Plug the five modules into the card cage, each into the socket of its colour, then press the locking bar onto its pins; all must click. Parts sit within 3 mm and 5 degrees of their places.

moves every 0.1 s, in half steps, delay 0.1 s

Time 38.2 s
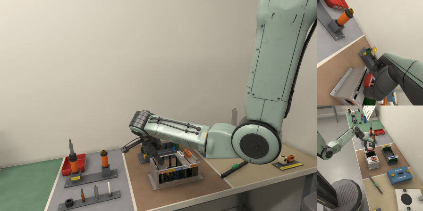C515 R495609438540591514472497596029t515523648i519588650m508555576r486552567e557551356

Rt501494500i500505500m500499504r500498504
Rt503496500i500505500m500498508r500497507
Rm500498509r500497509
R500490500t504499501m500499509r500499507
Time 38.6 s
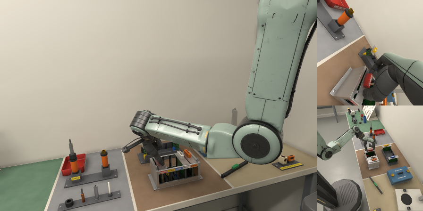C515 R495609438540591514472498596035t516519648i519593650m508553581r486549572e557551356

R500480500t504499501r500500505
R500464500m500500504r500500503
R500452500
R500460500t500501500r500500501
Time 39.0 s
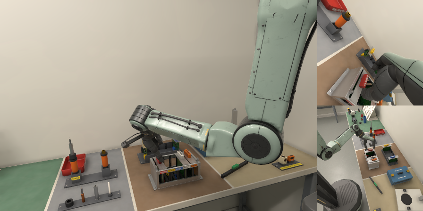C515 R495601438539591514472497596036t520518649i519594650m508552589r486549579e557550356

R500474500
R500488500
hold
R500500500
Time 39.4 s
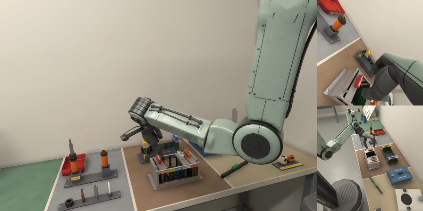C515 R495597438540591514472497596036t520518649i519594650m508552589r486549579e557550356

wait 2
Rt500497500i501504501m499500505
Rt500487501i504514502m498506526
Rt500476501i508524501m498533552
Rt500473498i507521499m500560552
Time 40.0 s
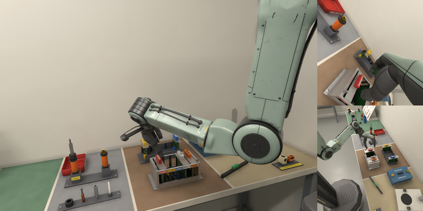C515 R495597438540591514472497596048t520511650i522604651m506553606r486549579e557550356

Rt500481497i503516497m502561532
Ri504509498m501544509
Ri504505499m501521501
hold
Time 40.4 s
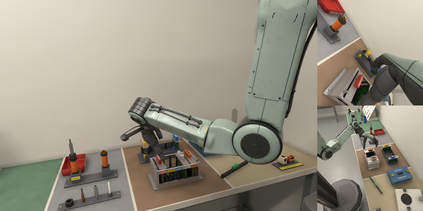C515 R495597438540591514472497596115t519488647i530626649m508623650r486549579e557550356

hold
B507500500
B519500500
B528500500
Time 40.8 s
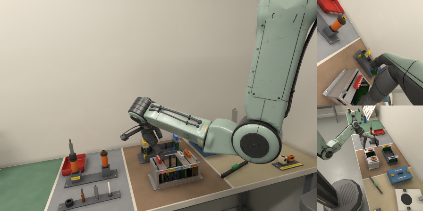C515 R495597439540591514472497596115t519487647i531625649m508625650r486549579e557550357

B527500499
B517500499
hold
hold
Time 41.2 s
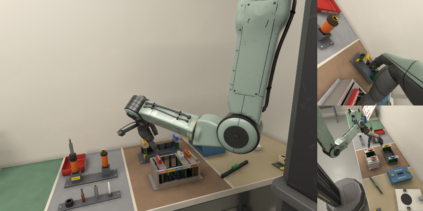C515 R490598450540591513472498596115t519487647i531625649m508626650r486549579e553550366

hold
hold
hold
hold
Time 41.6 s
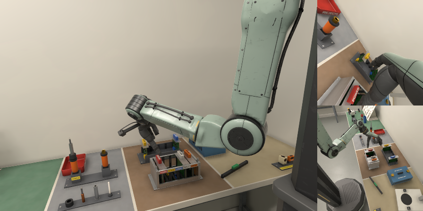C515 R491597449540591514472498596115t519487647i531625649m508626650r486549579e553550366

hold
hold
R498498504
R494500516t500507502i500495501m500498500
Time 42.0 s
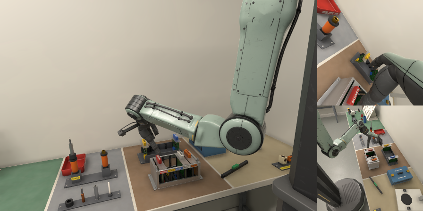C515 R491597448540591514472497596115t519487647i531625649m508626650r486549579e553550366

R488502528t500511502i500492501m500495500
R484500536500502500500t500513501i500490501m500492500
R486498534500508502500t500512500i500490500m500490500
R488498530500516506500t500510500i500490500m500489500
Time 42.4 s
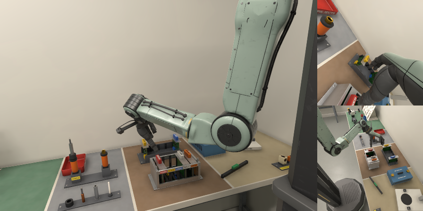C515 R488597456540591512475498597096t520501649i531614650m508618650r486549579e547550371

R490500530500526510500t500510500i500490500m500489500
R490500530500536512500t500510500i500489500m500489500
R490498528500540512500t500511500i500489500m500489500
R492498524500542512500t500510500i500489500m500489500
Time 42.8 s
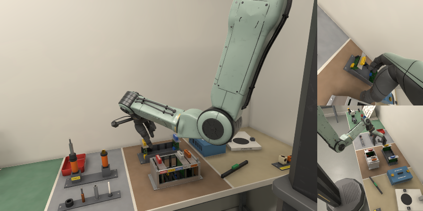C515 R486597461535594504497497600073t520512649i531602650m508605650r486549579e541548376

R496498520502544512500t500509500i500490500m500489500
R496498520504544512500t500508500i500489500m500489500
R494498520504542514500t500508500i500489500m500489500
R494498520504542512500t500509500i500489500m500489500
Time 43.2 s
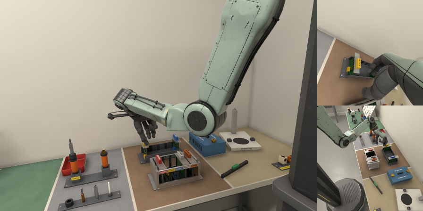C515 R483597466523597495534497594045t520524649i531587650m508590650r486549579e531544385

R496500518506542510500t500510500i500494500m500489500
R494500518508542510500t500509500i500494500m500495500
R494498518508542510500t500504500m500495500
R494498518508542510500t500500499i500498500m500499500
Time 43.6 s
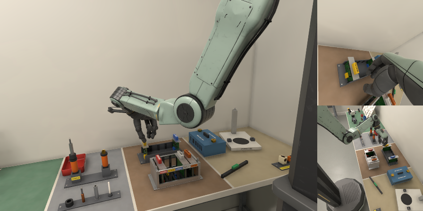C515 R482597470514599494560496580027t520533649i531579650m508580650r486549579e526541390

R494500518510544510500t500506498i499496499m500495499r500500499
R494500518510544508500t500501500i500499500m500498500r500500501
R494500520510542506500t500503499i500498499m500498499r501500500
R492500522512540506500t501507499i500496499m500496499r500500497
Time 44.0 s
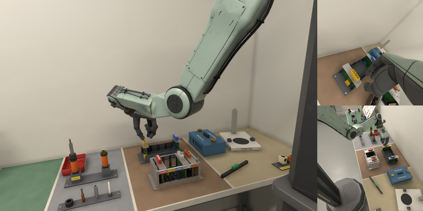C515 R480597474506600498584496555021t520536648i530576650m508577650r486549579e519536397

R490502522512536506500t500499500i500501500m500501500r500500501
R488504524508530504500r500500501
R488508526504520502500t499495501
R490510526502510500500
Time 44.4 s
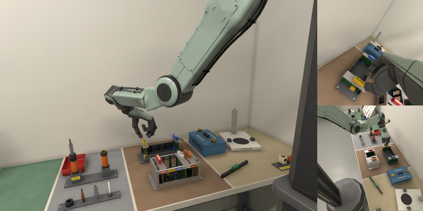C515 R478598479502600504595496531021t520536648i530576650m508577650r487549580e512529405

R494512518
R496512508
hold
R500502500
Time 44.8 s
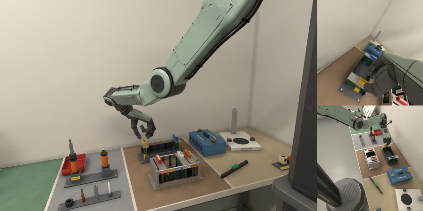C515 R476601483503600505596496528023t519535648i531577650m508577650r487549580e507523410

hold
hold
hold
R502508502502500502500
R504518502
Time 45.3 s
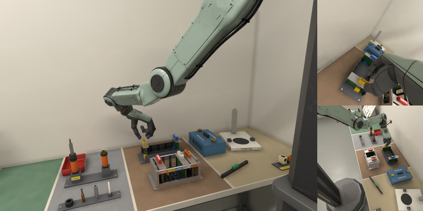C515 R476601483503600505596496529023t519535648i531577650m508577650r487549580e507523410

R502524502
R500524502t500501500i500499500m500499500
R500522502t500504500i500495500m500496500
R500518500
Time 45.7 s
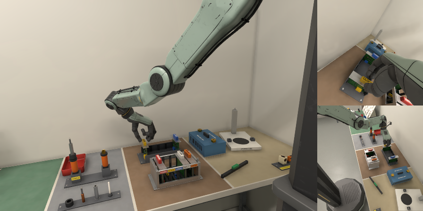C515 R477606483502600506596497529023t519535648i531577650m508577650r487549580e506521412

Rt500504500i500495500m500495500
Rt500503500i500495500m500495500
R500500500t500503500i500495500m500495500
Rt500499500i500499500m500495500
